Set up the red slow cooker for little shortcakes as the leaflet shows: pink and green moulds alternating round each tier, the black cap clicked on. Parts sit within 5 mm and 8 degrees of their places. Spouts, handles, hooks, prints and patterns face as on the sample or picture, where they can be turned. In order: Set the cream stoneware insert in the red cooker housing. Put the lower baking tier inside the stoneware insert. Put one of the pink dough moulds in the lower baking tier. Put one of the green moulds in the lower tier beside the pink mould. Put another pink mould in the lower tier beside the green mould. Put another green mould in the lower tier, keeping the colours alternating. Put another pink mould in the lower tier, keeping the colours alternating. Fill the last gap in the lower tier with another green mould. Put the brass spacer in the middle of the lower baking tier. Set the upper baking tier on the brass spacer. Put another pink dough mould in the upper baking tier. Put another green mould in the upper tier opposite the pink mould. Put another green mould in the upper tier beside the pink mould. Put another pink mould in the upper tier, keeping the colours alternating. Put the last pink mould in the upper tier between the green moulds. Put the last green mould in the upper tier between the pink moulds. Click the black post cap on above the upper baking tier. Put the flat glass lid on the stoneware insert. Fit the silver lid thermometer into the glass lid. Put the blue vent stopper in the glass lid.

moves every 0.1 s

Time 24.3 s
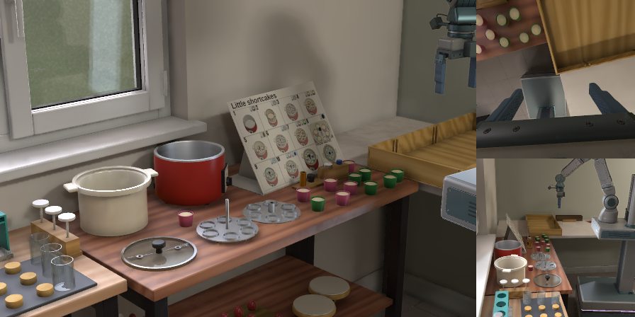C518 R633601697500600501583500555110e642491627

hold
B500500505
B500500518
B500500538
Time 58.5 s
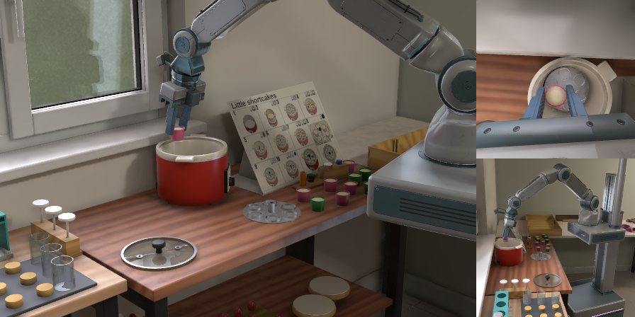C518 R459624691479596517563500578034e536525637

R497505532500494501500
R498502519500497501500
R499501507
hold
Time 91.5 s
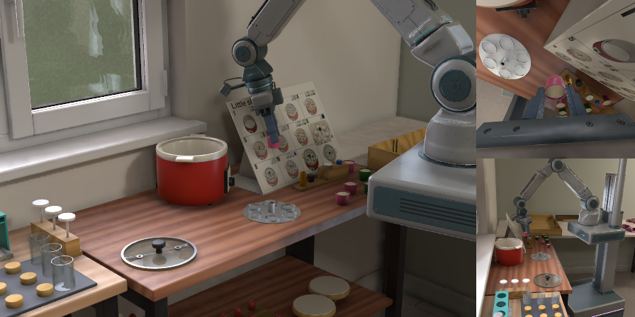C518 R518631695528596498507500600034e556515660

R445484496500479500500
R446488498500480500500
R447491499500481501500
R449496500500482501500
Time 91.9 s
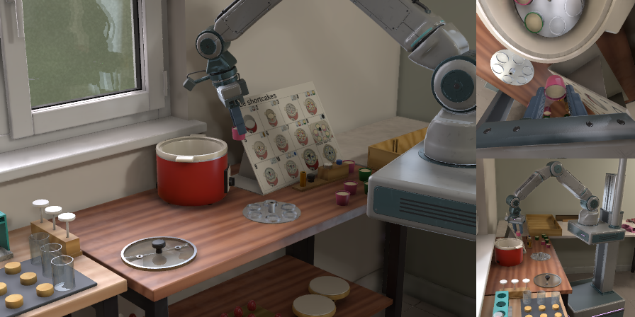C518 R497626694527596506479500598034e547523658

R453499501500483500500
R465501502501487500500
R478501501500492500500
R490500500
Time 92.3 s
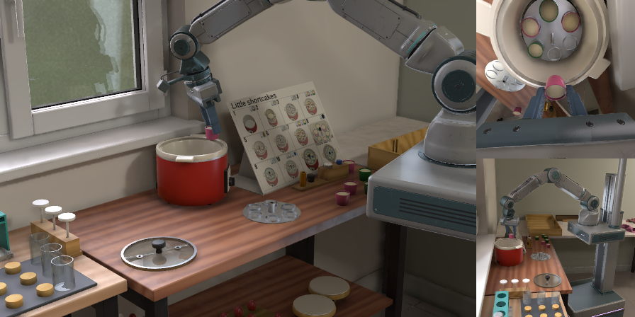C518 R483625695526596511462500592034e540532658

hold
hold
hold
hold
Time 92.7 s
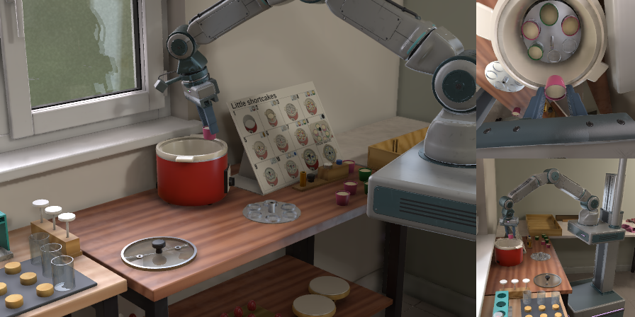C518 R481625695526596511461500592034e540533658

R501505500501500500500
R502512500
R502525499500500499500
R501536499
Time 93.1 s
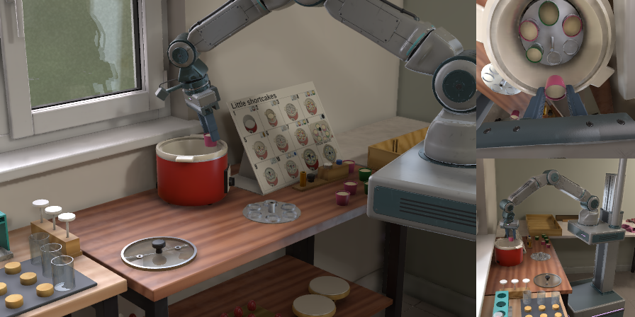C518 R482632695527596511461500592034e538534658

R501544499500500499500
R501545500
R500539500
R500530500
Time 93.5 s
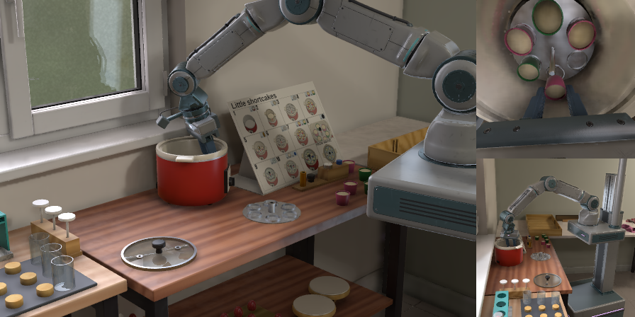C518 R481649695527596512461500592034e534544660

R500519500
R500512500500500500508
hold
R501502501
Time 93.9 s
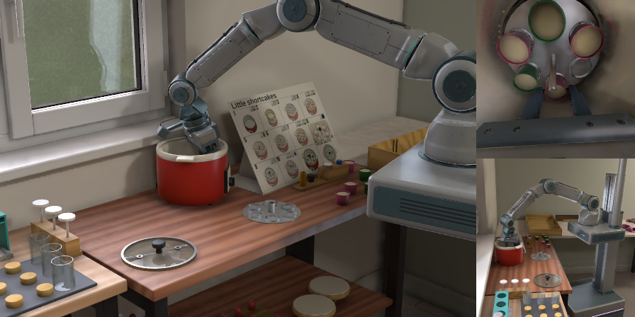C518 R482653694527595512461500592042e533548660

hold
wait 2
R501492500
R500483500
R500471501
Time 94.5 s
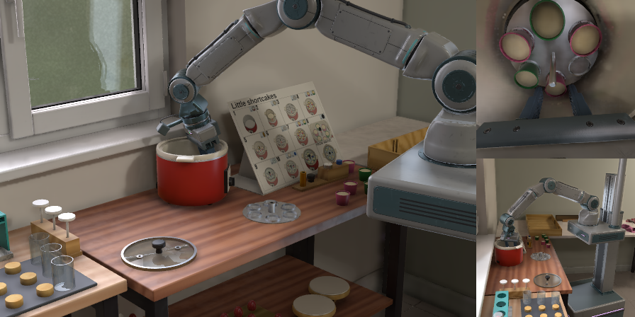C518 R482650694527596512460500592042e533546660

R500465500
R499465499500502501500
R500470497499504501500
R506474495498505501500
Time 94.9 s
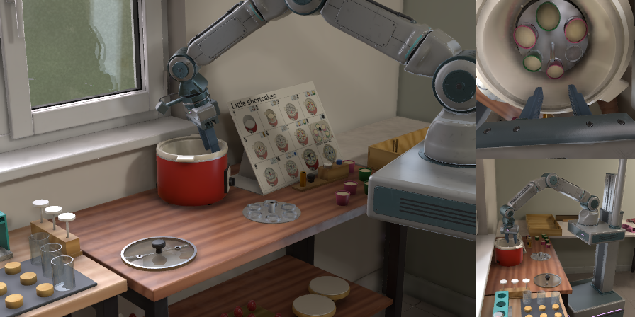C518 R482637694527596511463500593042e537538659

R515475494497505501505
R533481493498504501500
R547490494498502500500
R554499497
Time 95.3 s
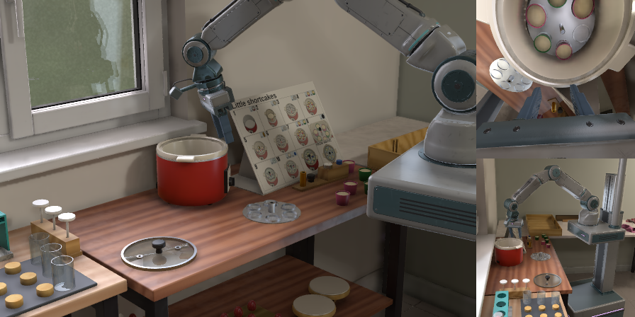C518 R493630691526596507468502595047e545525658

R554504502499499500500
R555510507499498499500
R557513510500498499500
R555515513500498499500
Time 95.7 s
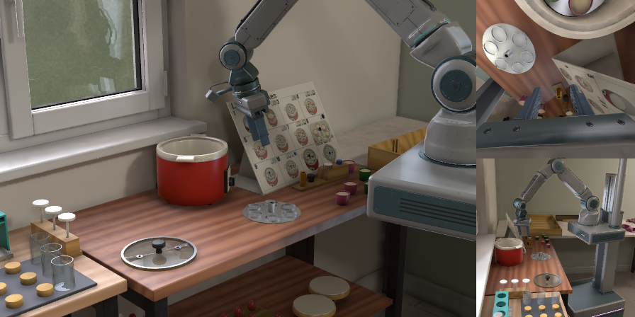C518 R515633693526596506466503594047e555516660

R552514515500497500500
R552515518500497500500
R554517520501497500500
R554518522501496499500
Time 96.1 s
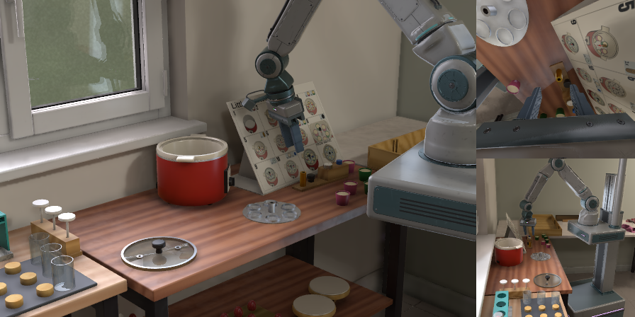C518 R536640699526596508462503593047e562512663

R553518523501496500500
R553518523501496500500
R554518523502497500500
R553518523502497500500
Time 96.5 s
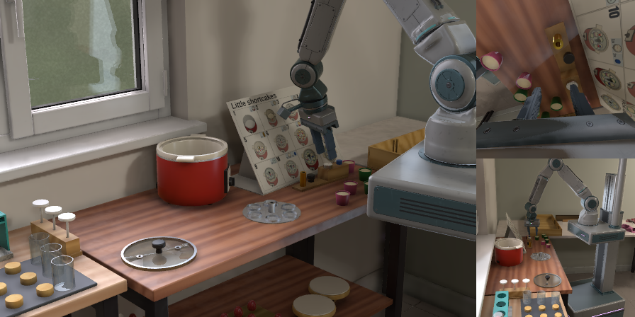C518 R558647708526596511457501590047e568513670

R553519523501497500500
R551518523501497501500
R546516520501497501500
R533511515
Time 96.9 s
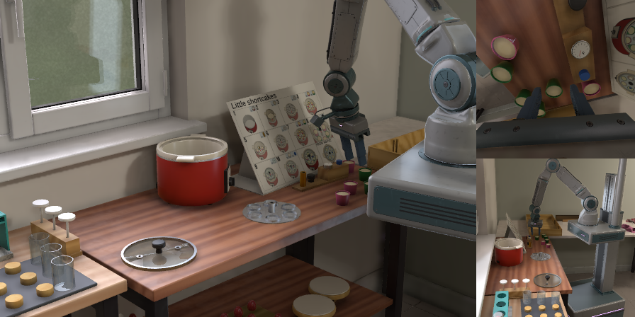C518 R578654716524596513454500589047e573516678

R521507509501498500500
R509503505
hold
hold
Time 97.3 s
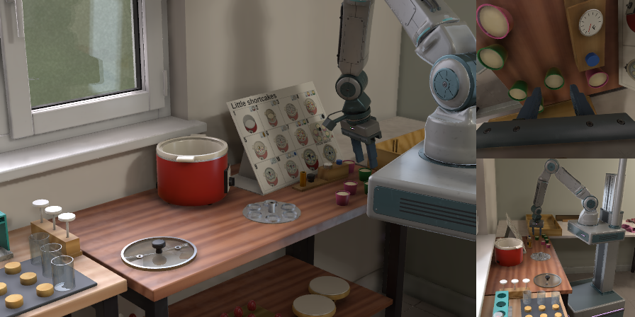C518 R584656719524596514452499588047e574518680

hold
hold
R500507500
R501513499
R501517499
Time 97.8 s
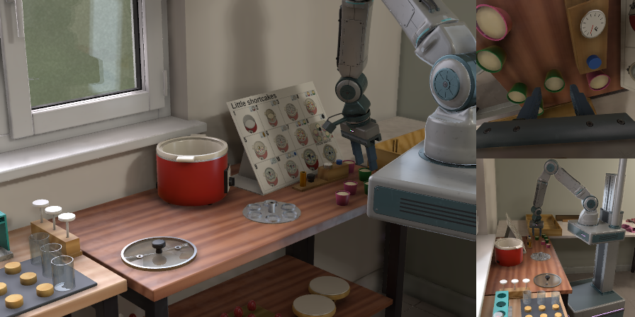C518 R584659719524596514452499588047e572520681

R500514500
R500509500
R500503500
hold
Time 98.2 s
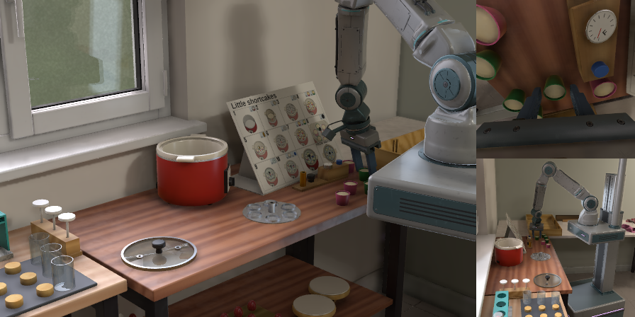C518 R584663719524596514452499588047e570523682

R500500499500500500485
hold
R500500500
hold
hold
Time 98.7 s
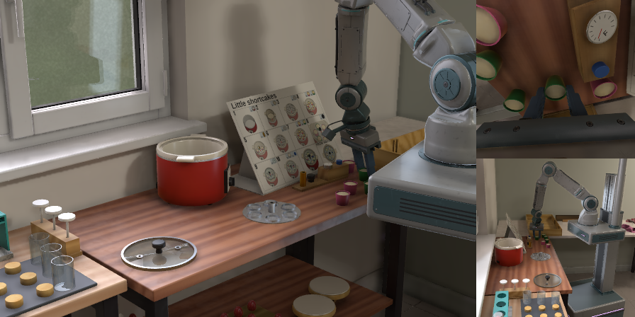C518 R584663718524596514452499588034e570523682

R500500500500500500497
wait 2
R500493500500500500496
R499484500500500500508
R496473499500499500500
R489465497500497500500
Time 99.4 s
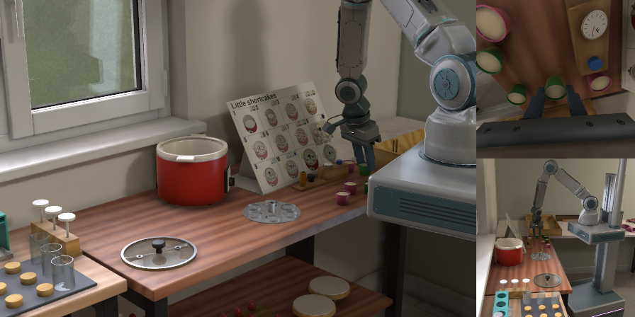C518 R584659718524596514452499588034e573519680

R475463493500493500500
R462465489499490500500
R452472485499488499500
R448476483500487499500
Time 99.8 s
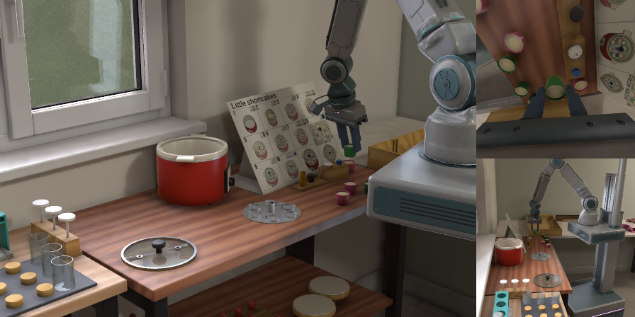C518 R570643715522596517442499581034e576509671

R446481481500486500500
R445483481500486501500
R446485481500486500500
R445486481500487500500
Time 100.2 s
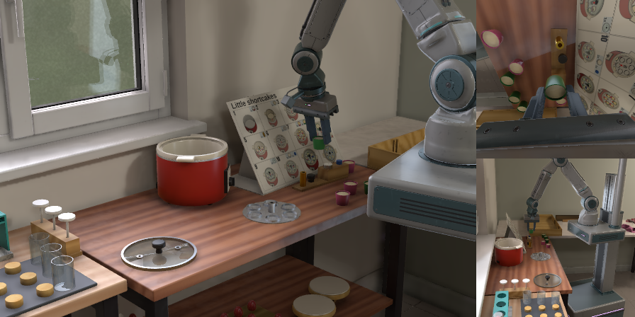C518 R548636708519596521427499568034e571506663

R445487480500487500500
R445487481500487500500
R444488483500486500500
R443488484500486500500
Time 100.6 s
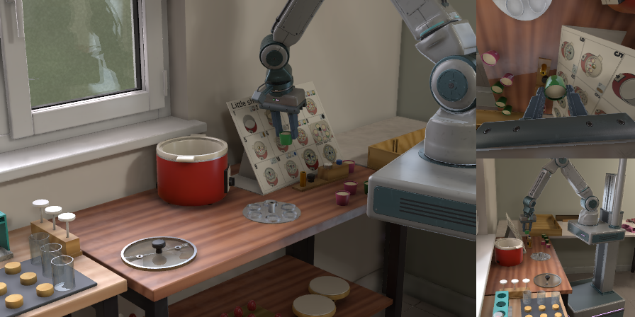C518 R526631701515596524416500554034e566507659

R443489487500486501500
R443489489500487501500
R445491494500487500500
R446493498500488500500
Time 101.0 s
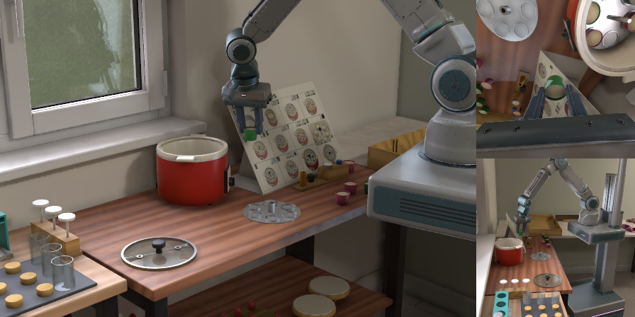C518 R503626697510596527407500537034e558512658

R445495503500488500500
R443496507500487501500
R444499511500487501500
R450502513500488501500
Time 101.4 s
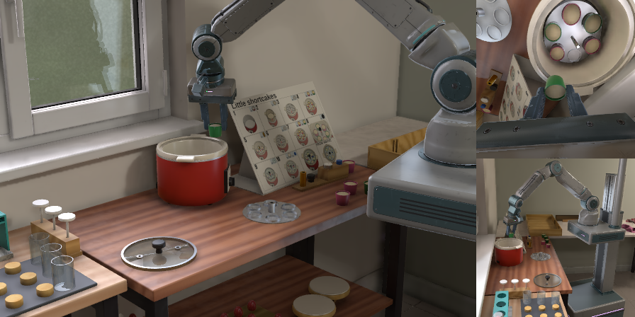C518 R481625699506596528402500521034e549523661

R464503511500492501500
R477502508500495501500
R490500504
R497500501500499500500
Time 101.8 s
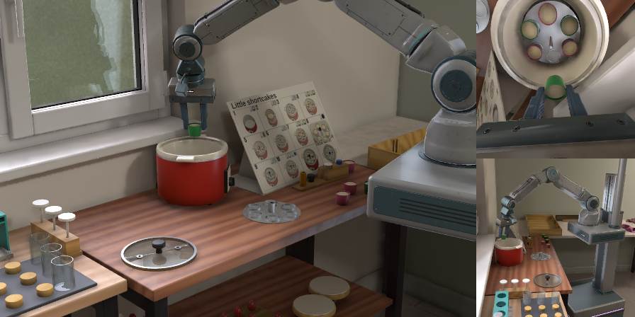C518 R470626703503596528401500513034e544531663

R500500500
hold
hold
R501505500
R502512499
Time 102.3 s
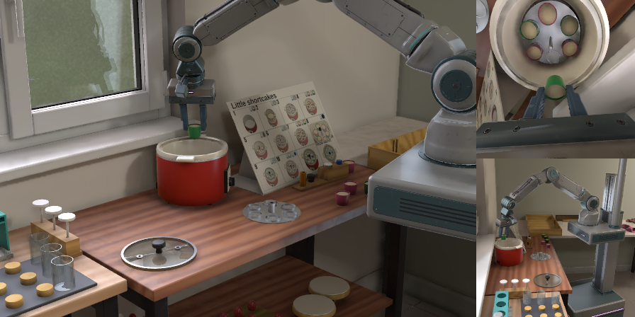C518 R470627703503596528401500512034e544531663

R502525499
R501535499
R501544499
R501546500
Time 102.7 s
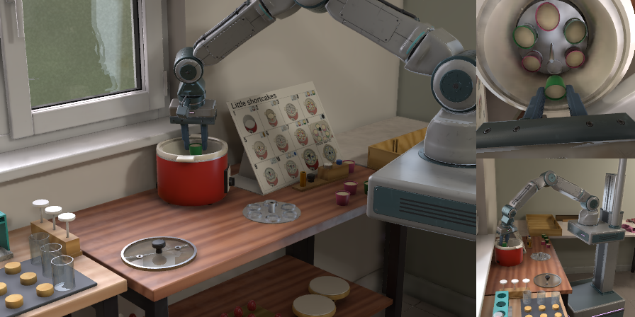C518 R471641703503596528401500513034e540537664

R501539500
R500529500
R500518500
R500512500500500500510
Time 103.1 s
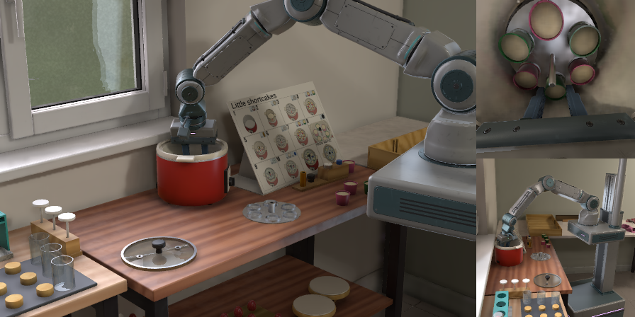C518 R471652703503596528401500512037e537545665

R500506500500500500508
hold
hold
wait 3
R500492500
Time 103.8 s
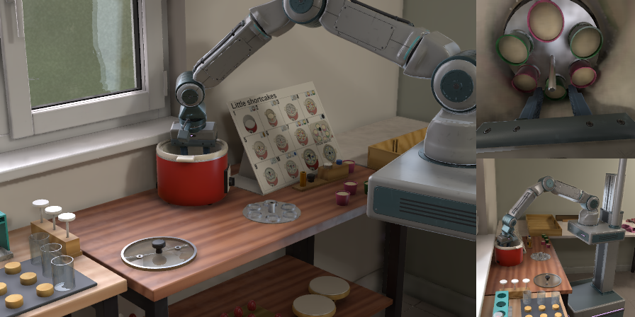C518 R471653703503596528401500512042e537546665

R500483500
R500469500
R501460500500501500500
R503460497500505501500
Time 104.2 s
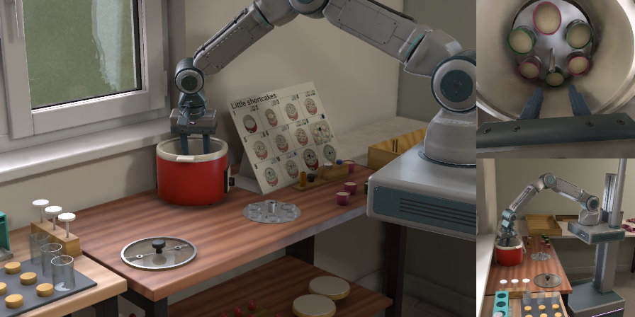C518 R471643703503596528401500513042e539539664

R506466493499510500489
R510476490499515500500
R513483490498519500500
R517489490498521501500
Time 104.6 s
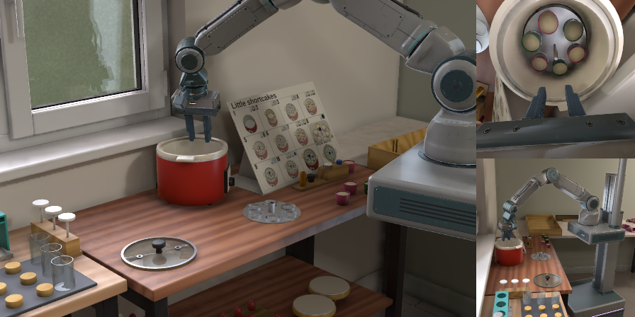C518 R474632699507596526405499531031e542532662

R519491491498521501500
R520493491498521501500
R520495492498521501500
R521498493498521501500
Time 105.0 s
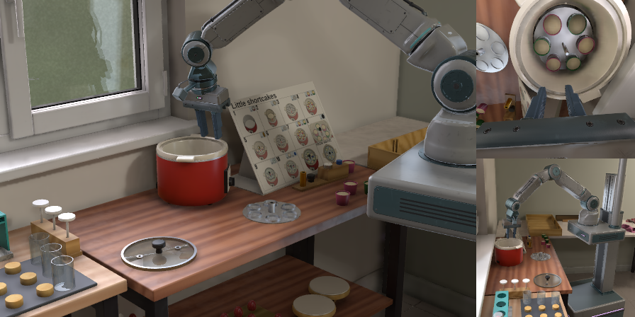C518 R482629695512597520418498557031e545526660

R521499494498521501500
R522500494498521501500
R522501495499521501500
R522502495499521501500
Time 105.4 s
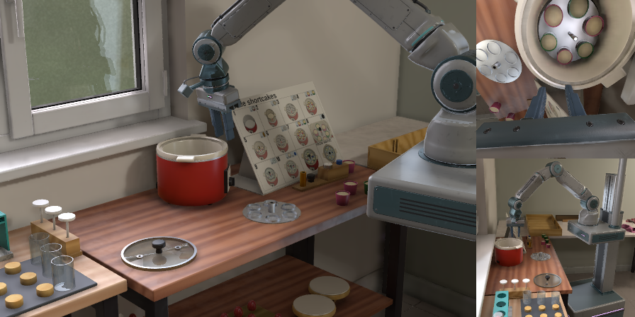C518 R489629693515598515435498576031e549522659

R521503496499521502500
R521504497499521502500
R521505498499521502500
R520506498499521502500
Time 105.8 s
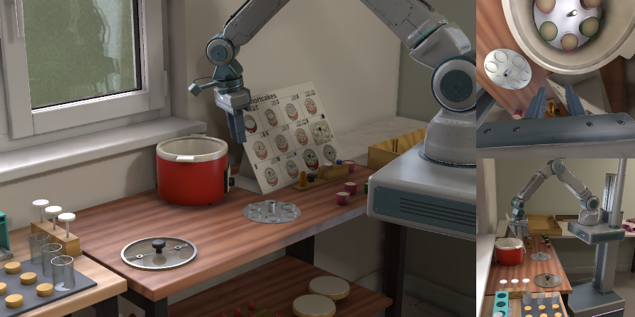C518 R499631691515598508463498593031e552518658

R521507499499521502500
R521507500499521502500
R520507500499520502500
R519508501500520502500
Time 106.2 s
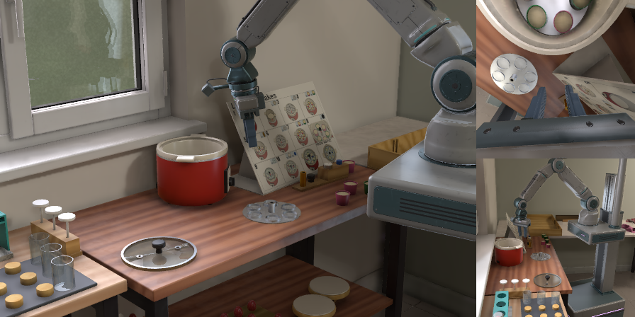C518 R507634691514599503491498600031e555515659

R518509502500521502500
R518509503500521502500
R519509504500521502500
R518510504501521502500
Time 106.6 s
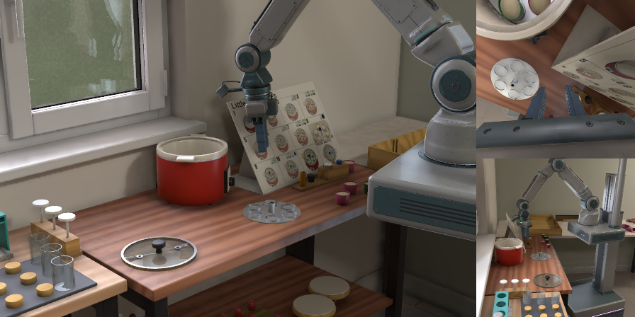C518 R514637692511599500520498598031e557514660

R518510504501521502500
R517511504501521503500
R517510506501521503500
R517511506501521502500
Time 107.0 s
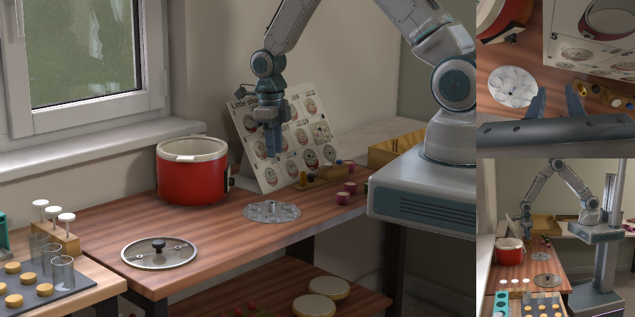C518 R521642693507600498548498588031e559514661

R517511507501520502500
R517511507501520502500
R517511508501521502500
R516511507501521501500
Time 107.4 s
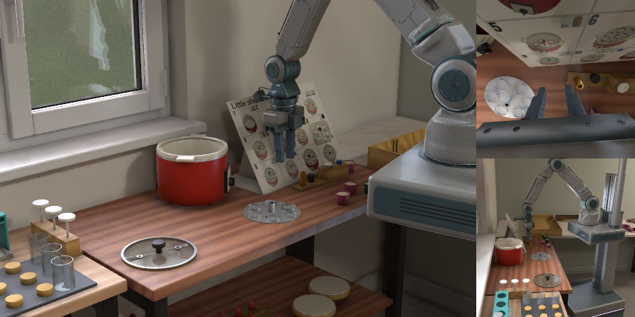C518 R528646696503600498571499571031e560514663

R516511508501521501500
R516510508502521502500
R517509509502521502500
R516509508502520501500
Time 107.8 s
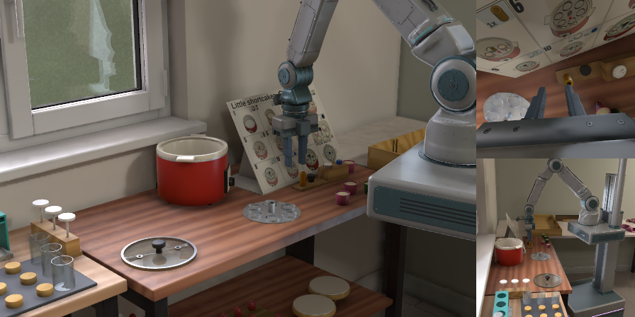C518 R535650699501600500588500547031e560515665

R515508507502518501500
R512506505501513500500
R508503503501509500500
R504502502
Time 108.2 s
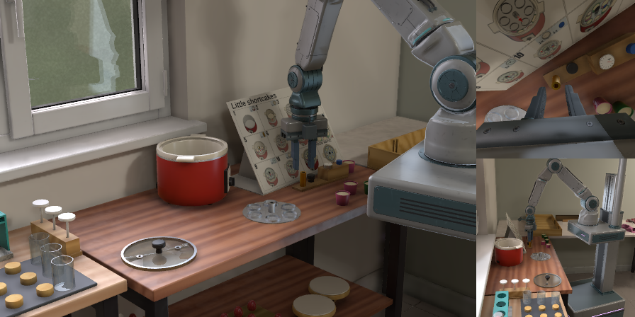C518 R539653701500600501596499529031e560516667

hold
hold
hold
R499504499
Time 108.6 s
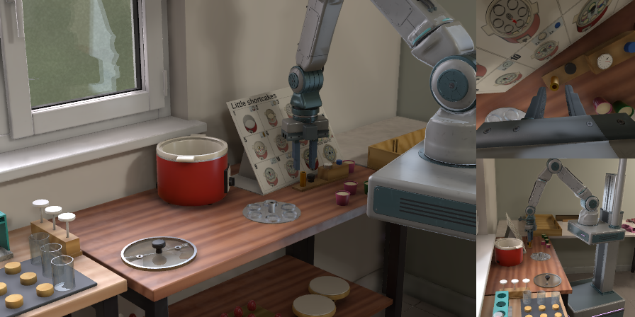C518 R540653701500600502596499528031e560516667

R499509498
R499514498
R500516499
R500514499
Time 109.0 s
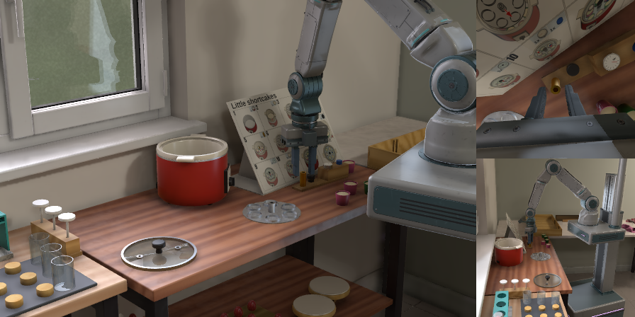C518 R539658701500600502596499528031e558520669

R500510499
R500505500
hold
hold
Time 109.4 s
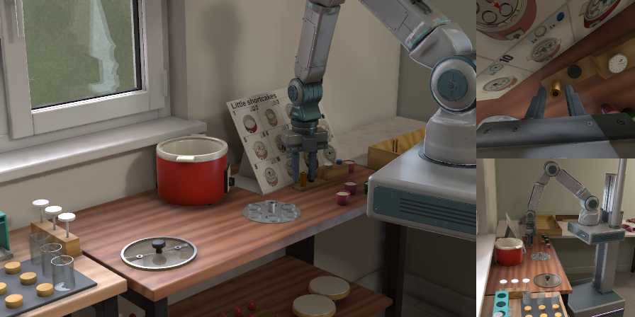C518 R540661701500600502596499528031e557522670

R500500500500500500481
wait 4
R500500500500500500495
hold
hold
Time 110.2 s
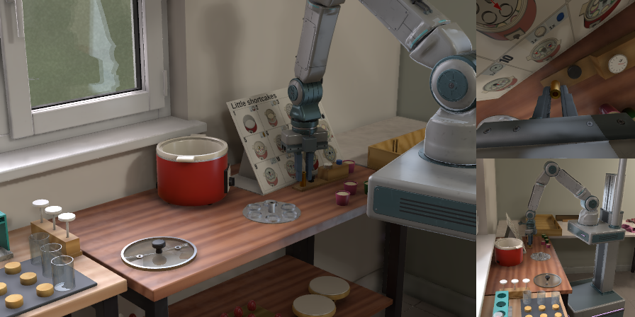C518 R539661701500600502596499528015e557522670

R500492500500500500508
R499483500
R494470499
R487461497
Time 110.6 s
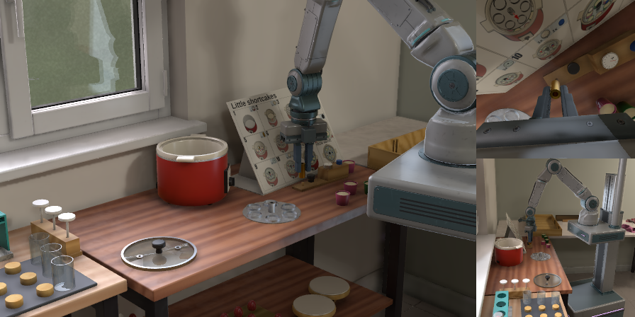C518 R538653701500600502596499528016e559517667

R474457495
R462459492500499500500
R453464491
R449468490500499500500
